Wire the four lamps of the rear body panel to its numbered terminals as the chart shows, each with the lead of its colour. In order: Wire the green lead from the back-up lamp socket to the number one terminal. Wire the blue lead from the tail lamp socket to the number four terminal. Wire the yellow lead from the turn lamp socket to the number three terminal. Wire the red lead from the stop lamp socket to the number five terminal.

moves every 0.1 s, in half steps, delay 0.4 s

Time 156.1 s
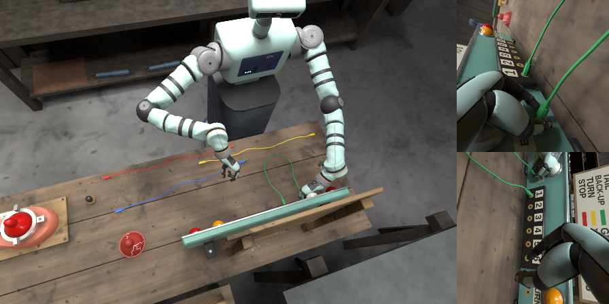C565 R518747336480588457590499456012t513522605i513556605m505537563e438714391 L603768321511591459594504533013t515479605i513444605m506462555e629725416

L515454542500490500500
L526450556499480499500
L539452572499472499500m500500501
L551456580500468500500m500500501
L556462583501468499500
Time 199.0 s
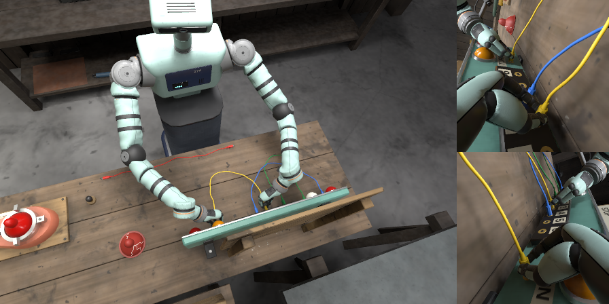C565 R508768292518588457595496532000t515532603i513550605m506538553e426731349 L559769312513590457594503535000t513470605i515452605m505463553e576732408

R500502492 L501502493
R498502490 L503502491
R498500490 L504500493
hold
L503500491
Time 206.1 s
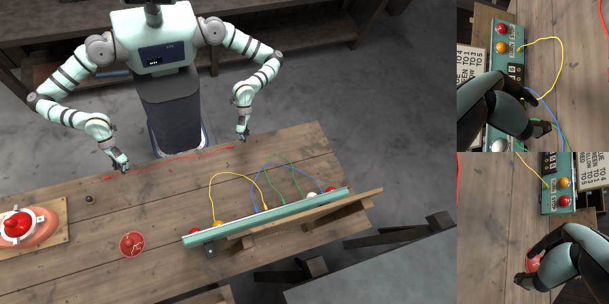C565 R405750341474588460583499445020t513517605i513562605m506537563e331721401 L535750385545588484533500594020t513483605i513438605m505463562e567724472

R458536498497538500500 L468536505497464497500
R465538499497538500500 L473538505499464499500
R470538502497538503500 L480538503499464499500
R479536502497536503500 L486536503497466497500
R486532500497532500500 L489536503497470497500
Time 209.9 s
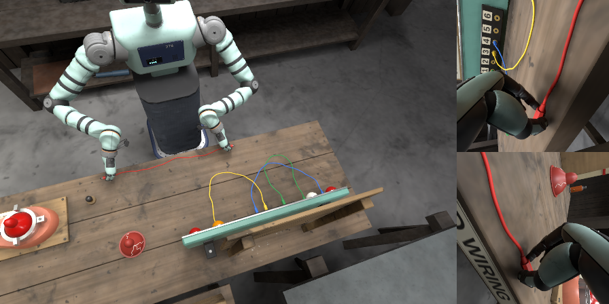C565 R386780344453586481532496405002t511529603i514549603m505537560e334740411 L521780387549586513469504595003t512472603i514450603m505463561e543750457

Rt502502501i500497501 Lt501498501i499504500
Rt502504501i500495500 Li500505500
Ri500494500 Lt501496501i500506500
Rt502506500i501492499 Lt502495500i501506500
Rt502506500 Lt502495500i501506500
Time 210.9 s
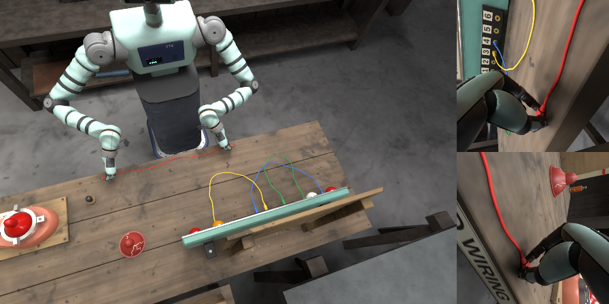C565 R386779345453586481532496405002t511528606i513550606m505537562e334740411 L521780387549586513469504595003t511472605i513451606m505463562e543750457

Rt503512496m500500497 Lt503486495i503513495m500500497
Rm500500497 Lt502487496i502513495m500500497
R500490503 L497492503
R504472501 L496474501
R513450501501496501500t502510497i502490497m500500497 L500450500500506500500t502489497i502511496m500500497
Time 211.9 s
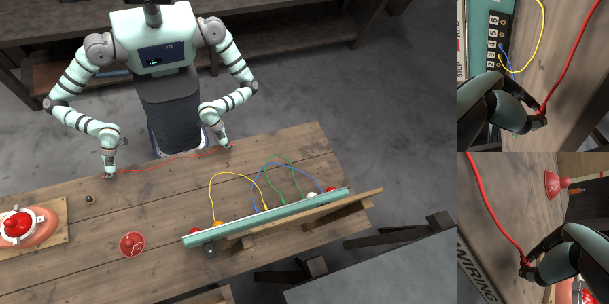C565 R389770344454586479536497407001t512530604i514550605m506537555e334738408 L521770387549586510474504596001t511471605i513451606m506463555e544749457

R559434499501462501500t501509497i501492497 L535434495501536501500t501489497i502511496
R559440499501462501500t502510497i502491497m500501499 L535438498503536500500t502488496i502512496m500499498
R558446501503462500500t502511496i502490496 L533444498501536499500t502486496i502513495
R554450502501462499500t502512496i502488496 L528450497500536500500
R545458502501464499500m500500499 L523458497501536501500
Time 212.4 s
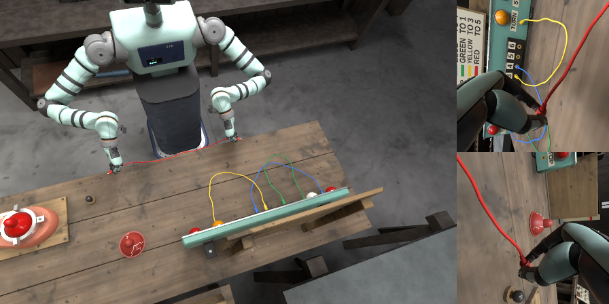C565 R405750343463586465567499426001t512530605i513550605m506537554e337729399 L529750385550586494509502600001t511471605i513451606m506463554e559733460

R534466502500466500500 L516466498501534501500
R524472504500470500500t501510497i501490497 L507474498500528500500
R514480503500478500500t501506498i501494498 L500480500500522500500
R506490503501486499500t501505498i501495498m500500501 L499488501500514500500t502488496i502511496
Rt501505499m500500502 L499494501t501492497i501508497
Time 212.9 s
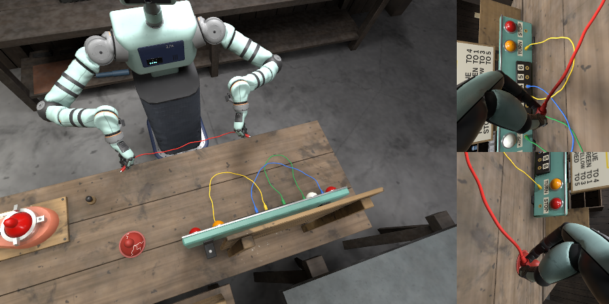C565 R418739343475586456587500451001t512530604i513550605m506538553e341724393 L535739383546587480539500592001t511471605i513452606m506462553e567722469

R500496503 Lt501493498i501507498m500501501
Lm500501502
Li501507498
Lm500500502
hold
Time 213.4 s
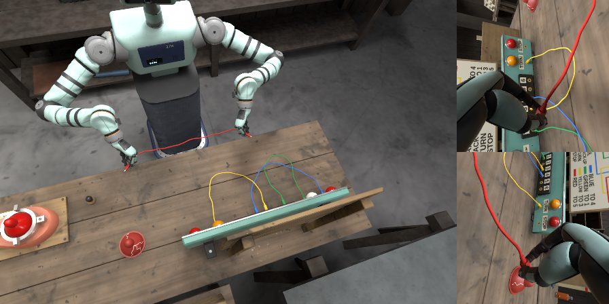C565 R420737343481587454592500461002t512529605i514550605m506538554e341722392 L535737383544586475549500587002t511471605i513451606m506462553e568720471

R497500503 L497498503
hold
L499498501
hold
hold
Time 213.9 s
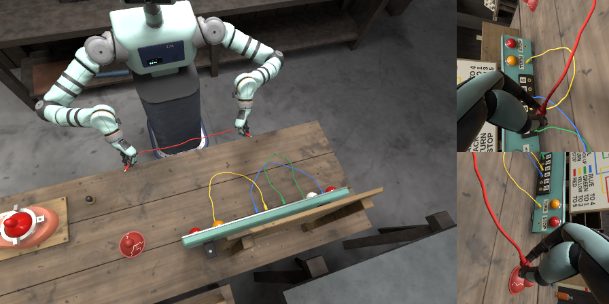C565 R420737343481587454592500461002t512529605i514550605m506538555e341722392 L535737383544587475549500587001t511471605i513451606m506463555e568720471

hold
B503500500
B514500500
B528500500
R503504491501500501500 B540500500
B549500500
B553500500
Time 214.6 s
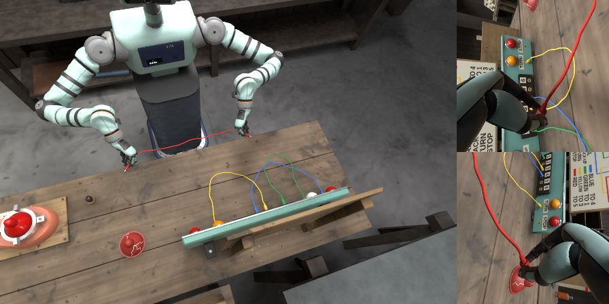C565 R420737343481587454592500461002t512529605i514550605m506538555e342723390 L535737382544586475549501587002t511471605i513451606m506463555e568720468

B550500500
L497492509500500500500 B544500500
B533500500
R496492510 B519500500
hold
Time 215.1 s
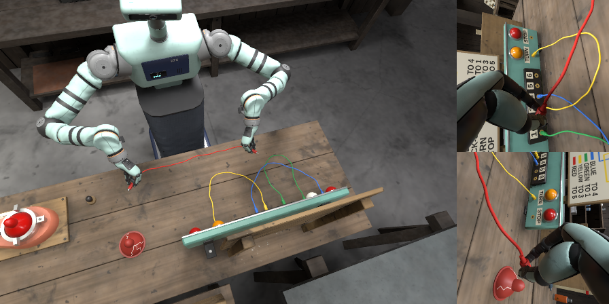C565 R428738318480587455592501461002t512529605i514550605m506538555e350722366 L544738358544587476549500587002t511471605i513451606m506463555e577720444

hold
L499496507
hold
hold
hold
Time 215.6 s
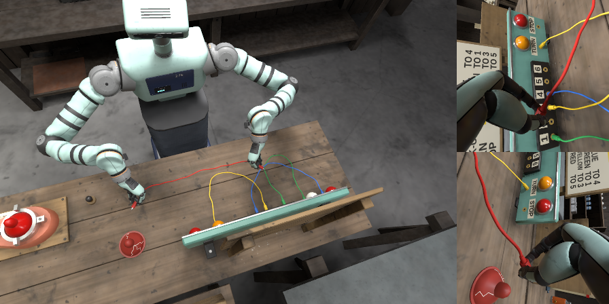C565 R431737308480587454592500461002t512529605i514550605m506538555e353722357 L547737348544587476549500587002t511471605i513451606m506463555e580720436

hold
hold
hold
hold
hold
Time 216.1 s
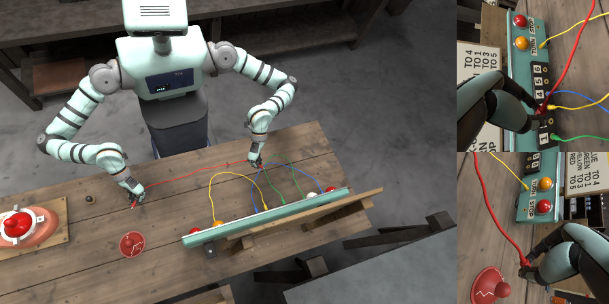C565 R432738307480587454592501461002t512529605i514550605m506538555e353722357 L548737347543587476549500587002t511471605i513451606m506463555e580720435

hold
hold
R523500500500492500500 L494500489500506500500
R549506495500486500500 L487506473500514500500
R571514488499480499500 L484514459499522501500
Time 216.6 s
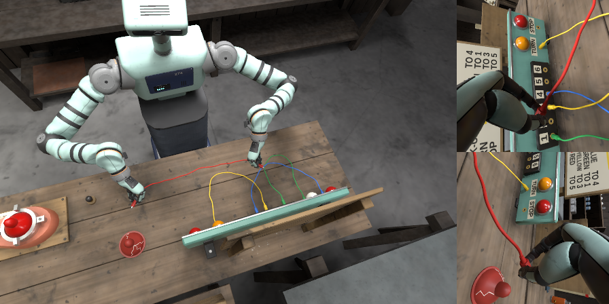C565 R432737308480587454592500461002t512529605i514550605m506538555e353722357 L547737348544587476549500587002t511471605i513451606m506463555e580720435

R586520486500472497500t500507498m500499501 L482520449499528501500
R593524487500468497500t501508497i501493498 L479526447497530500500t501492498i502509497
R595528486497468497500t501509497i501492498m500500499 L477528444497532500500t501491497i502510496m500500499
R593532484497466497500t501510497i501490497 L477532444499534501500t501489497i502511496
R592536483500464497500t501510497i501489497 L479538444497534503500t501488496i501511496m500500498
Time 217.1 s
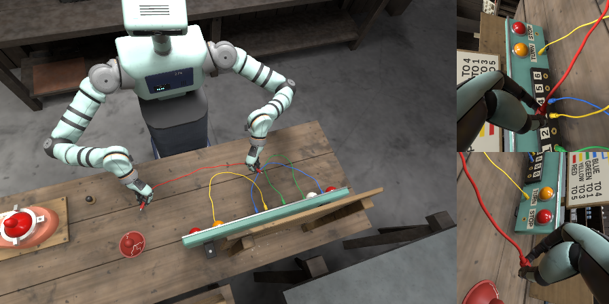C565 R444740305486587452596500472002t512529605i514550605m506538555e364727352 L544740340540587471559500581002t511471605i513451606m506463555e577724429

R585540482500464497500t502511497i502488496m500500498e573522493 L482540447496536501500t502487496i502512496
R573540482499464496500t502512496e569520498 L487540451497536500500t503486495
R556536482499466496500 L492536459497534500500i502513495m500500499
R539532482499468496500 L495532468499530501500t503487496
R522526486499476496500 L500526477499522501500
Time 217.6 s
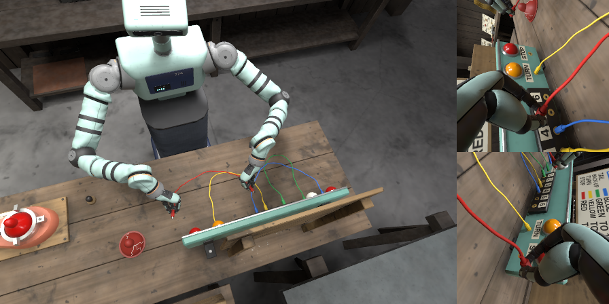C565 R470750300503587451600499504001t511530604i513550605m506537554e384733347 L539750324528587459581502559001t511471605i513452605m506463554e569730419

R511520489499486499500 L501518484497514500500
R504510496499494499500 L500510494
R500500500t502508498i501492497m500501500 L499500501500502500500t502490497i501509497
Rt502505499i500495498m500500501 L499496501t502493498i501506498
Rm500500502 Lm500500501
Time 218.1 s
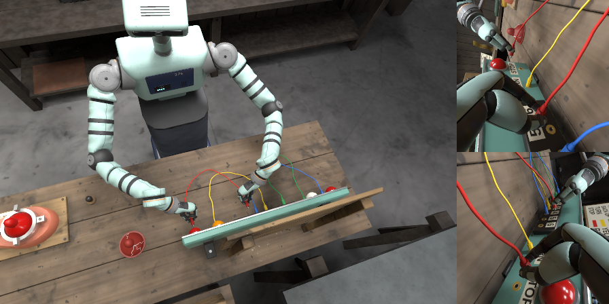C565 R483760295519587454595497532000t511530604i514550606m506537553e395734347 L537760313514587452594503534001t511471605i513452605m506463553e563733411

Lm500500502
Rm500500502
hold
hold
L499494501
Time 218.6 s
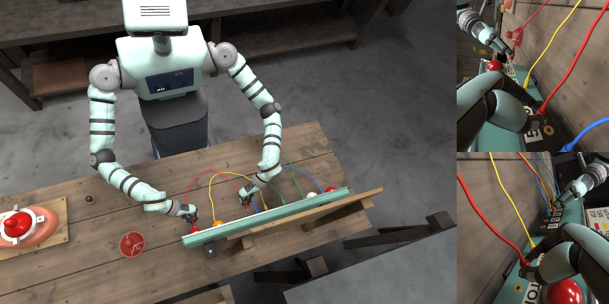C565 R483761294519586454595496532002t511529605i513550605m506537554e396734347 L537761313514587452594503533002t511471605i513451606m506463553e562733411

hold
hold
hold
R501512493504500501500t501508497i501493498 L500512497501500501500t501492498i501509498
R503524483507500504500 L501526493504498501500i501509497
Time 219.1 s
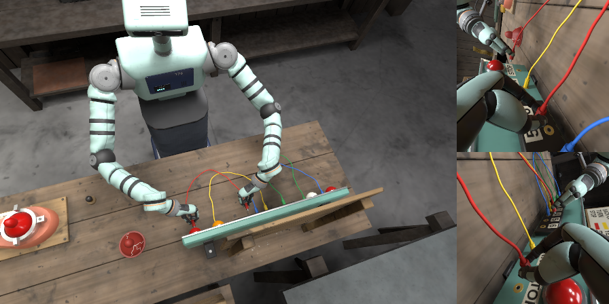C565 R483761294519586454595496532002t512529605i513550605m506537555e396734347 L537760313514587452594503533002t512471605i513451606m506463555e562733411

R504526482509500503500t501509497i501492497m500500499 L503530489507498501500t501491498
R504522482507502501500t501507498i501492498 L501526487m500500499
R503514486 L500516492503500500500t502489497
R501506490501500501500t501508498m500500499 L500506497501500501500t502490497
Rt501507498 L499500501
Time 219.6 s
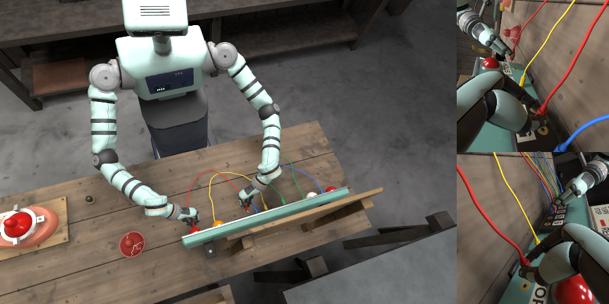C565 R484765291518589458595496532001t511530604i513550605m506537555e400734347 L538766311513588455594503534002t511472605i513452606m506463555e560734408

hold
hold
hold
hold
hold
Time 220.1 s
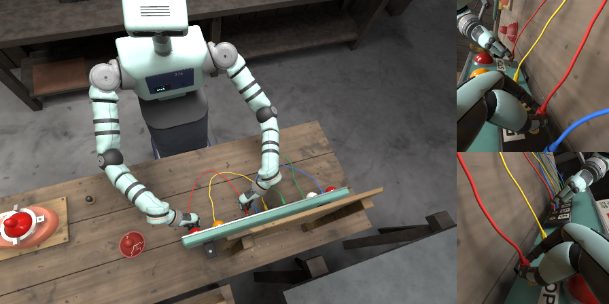C565 R485768289517590460595496532002t511530604i513550606m506537554e403733347 L538769309512589456594504534001t511471605i513451606m506463554e558734407

R499494501
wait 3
R499498499 L501496499
R501498496 L501496496
R501496496 L500496494
R501496496 L500496494
R501496496 L500496494
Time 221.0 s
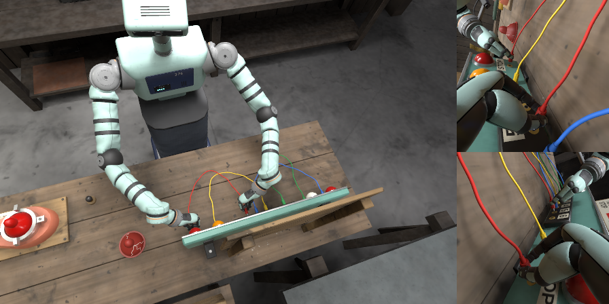C565 R485768288517590460595496532002t511530604i513550606m506537554e404733347 L538769309512589456594504534001t511471605i513451606m506463554e558734407

R500496494 L501496496
R500498497t500508497i501492497 L501498496t500489497i502510497
Rt500510497i501490497 Lt500488496i502512496m500500499
Rt500512496i502489496 Lt500486495i503513495
Rt501513496i502488496m500500499 Lt500485495i502515494
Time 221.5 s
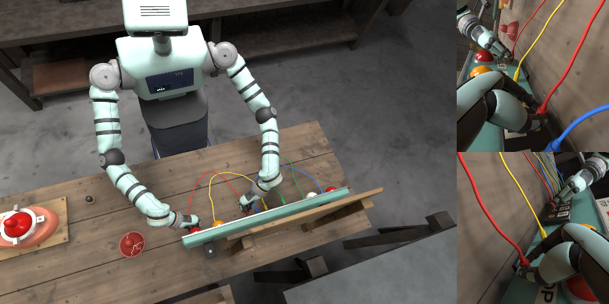C565 R485768287517590460595496532002t512529605i513550606m506537554e406731346 L539768308512589456594504534001t513471605i513451606m506463554e557733405

R499498499t501517494i503484493 Lt500481493i503519492
Rt502524489i504477488 Lt502474489i504525488
R500498497t502525489 L500498497t502474488i505525487
R500500494i504477488 L503498494t502473488
R501500493 L504498493i505525487
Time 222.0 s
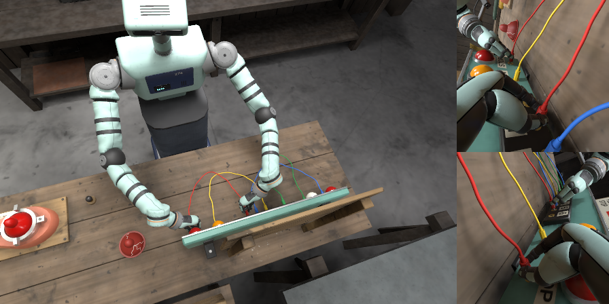C565 R485768286517590460595496532001t512530604i513549605m506537553e406731346 L539768307512589456594504533001t513471605i513452606m506463553e556733404

R503500491 L504500490
R504500490 L504500490
R503500489 L504500490
R503500489 L505500489
R503502489 L505502489
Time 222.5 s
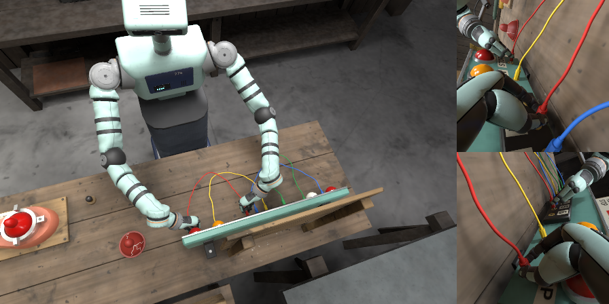C565 R485768286517590460595496532000t512530604i514548605m506537553e408731346 L539768307512589456594504533000t513470605i514452606m506463553e556733403

R501502487 L505502489
R501500487
R503500489t502526488 L503498491
L501498493
R503502491 L501500493
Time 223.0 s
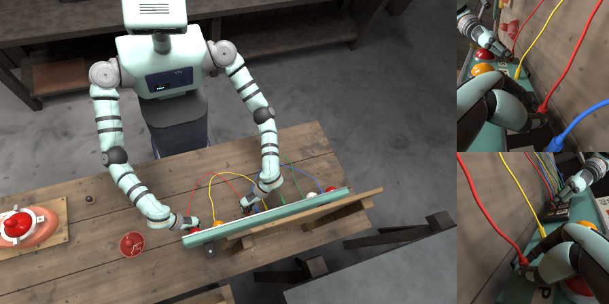C565 R486768285517590460595496532000t513530605i514548605m506537553e409730346 L539768306512589456594504533000t513470605i514452606m506463553e554732402

R501502493 L503502491t500474488
R498502493
R497500492 L504500493
L506500491
hold
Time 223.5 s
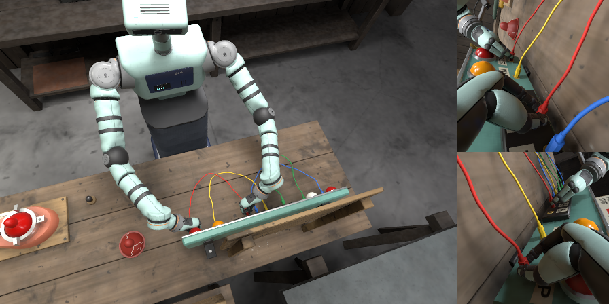C565 R487768284517590460595496532000t515530604i514548605m506537553e410729346 L539769305512589456594504533000t513470605i514452605m506463553e554732402

R498500493 L503500491
R499498496 L501498496
R497498500 L499498499
R497496503 L499498501
R496496504 L497496503
R496496504
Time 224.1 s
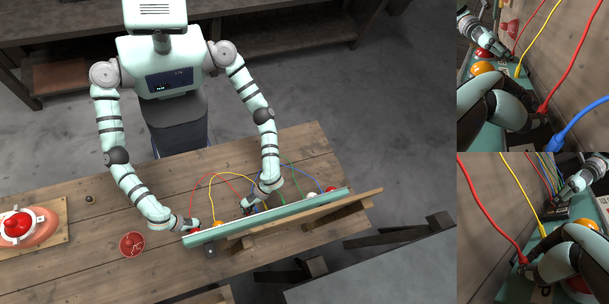C565 R486768284517590460595496532000t515530604i514549605m506537553e410729346 L539768305512589456594504533000t513470605i514452605m506463553e555732402

hold
hold
Rt501513495i502487495 Lt500486495i502514495
Rt501500500i500499500 Lt501500500i500501500
Rt500499500i500501500 Lt500501500i500499500
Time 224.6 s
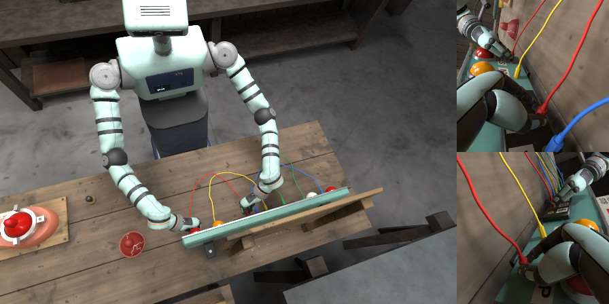C565 R486768284517590460595496532000t514530604i514549605m506537553e408730346 L539769306512589456594504534000t512470605i514452605m506463553e556732403

Rt500498500i500501500 Lt500501500i500499500
Rt500498500i500501500 Lt500501500i500498500
Rt500497500i500502500 Lt500502500i500497500
Rt500494500i500505500m500500503 Lt500506499i500493499m500500502
Rt499495500i499506500m500500505 Li499494499m500501506
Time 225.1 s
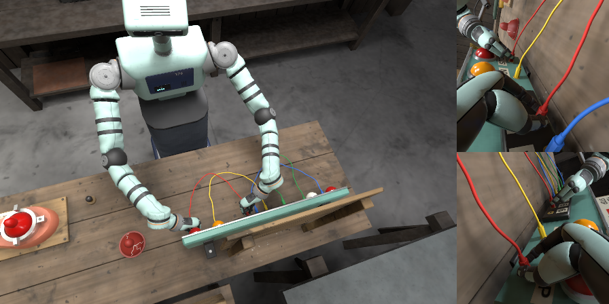C565 R486768284517590460595496532004t514528605i514552606m506537553e408730346 L539768305512589456594504534004t513473605i514450606m506463553e556732403

Ri499504500 Lt500503500m500500505
Ri499501500m499500505 Lt500501500m499500505
R496486507m499500505 L497488509m500500502
R488470516m500499503 L497472517m500500502
R472454523497504500500m500500503 L498454531500496500500m500500502
R455442532497508500500 L499438547501492499500
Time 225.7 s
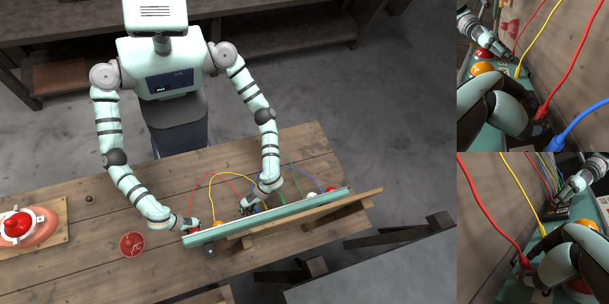C565 R486768284517590460595496532012t513523605i513557606m506537557e408730346 L539768305512589456594504534012t512478605i513444605m506463558e556732403

R436438538500512500500 L505434558501488499500m500500502
R419438538500516500500 L511438563500486500500
R410444535499516501500 L515446565500484500500
R404452533500516503500 L517450566501484499500
R401458530501516501500 L519456566501486499500
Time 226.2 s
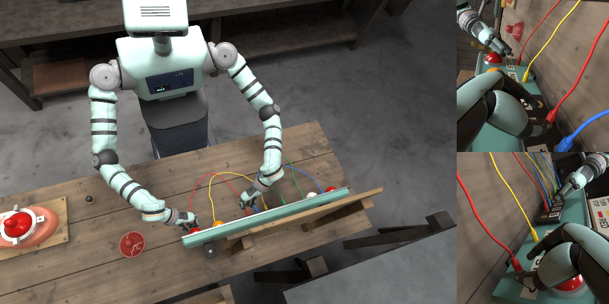C565 R479758290515589457596497528012t513522605i513557606m505537562e392731345 L539758313515589457593502538012t513478604i513443605m505463561e565730412

R399462530500516500500 L521462568501486499500
R397468531499516501500 L522466569501484499500
R397474531500516503500 L521470568501484499500e525478558
R406480528500516503500 L521478562501484499500
R421486524499514501500 L518486553501486499500
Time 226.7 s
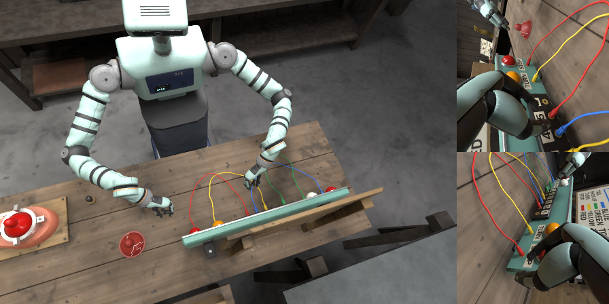C565 R453745299507589454599498512012t513522605i513557606m505537562e365726351 L544745331523588459586501551012t513478604i513443605m506463562e576723428

R447492518500510500500 L512492537
R475496509501504501500 L506496517500496500500
L501498504
hold
hold
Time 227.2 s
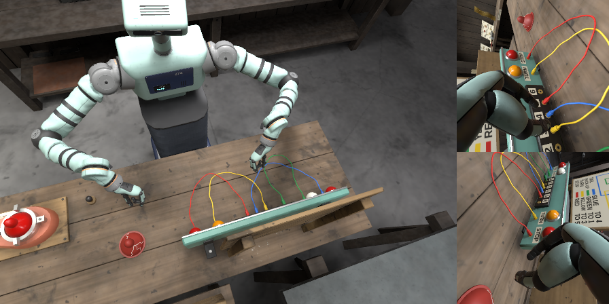C565 R428740307500588452600499498012t513522605i513557606m505537562e345719363 L550739348530588463578500562012t513478604i513443605m506463562e582718442

hold
hold
hold
L500498503
hold
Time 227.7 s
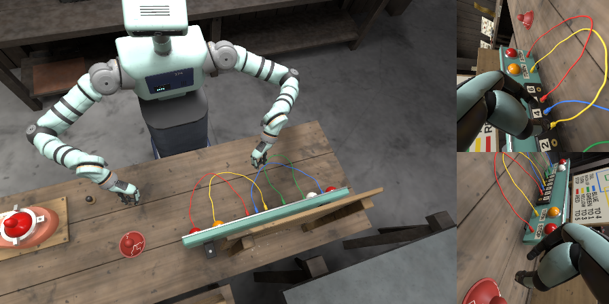C565 R427740307499588453600500498012t513522605i513557606m505537562e345718363 L550739348530588463578500563012t513478604i513443605m506463562e582717443

hold
L500496503
hold
hold
hold
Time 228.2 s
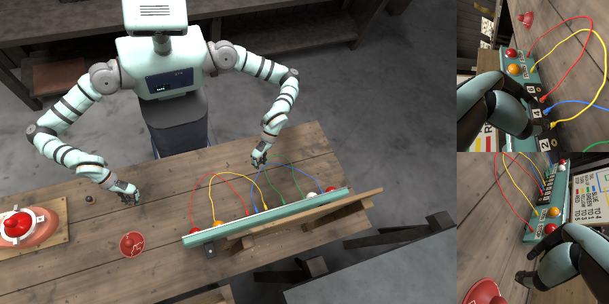C565 R427740307499588453600500498012t513522605i513557606m505537562e345718363 L550739348530588463578500563012t513478604i513443605m506463562e582717443

hold
hold
hold
hold
hold
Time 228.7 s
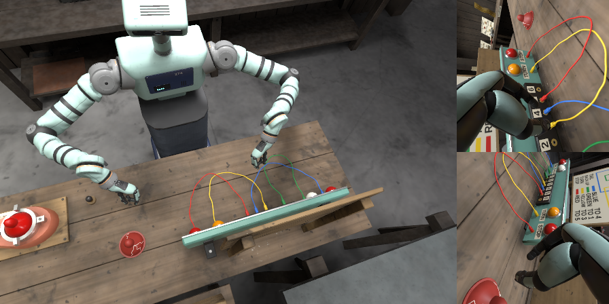C565 R427740307499588453600500498012t513522605i513557606m505537562e345718363 L550739348530588463578500563012t513478604i513443605m506463562e582717443

done
